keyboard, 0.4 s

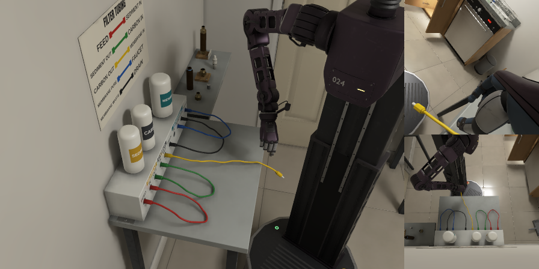R 252 940 971, -1 100 2, 5 2 -100, 16, tips 13 19 104, 13 60 105, 6 36 63, -8 34 55, -18 33 50. Base. Camera 1851, 0 67 75, 100 0 0

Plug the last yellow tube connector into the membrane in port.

> d8 f18 w5 k1 e10 j2 x1
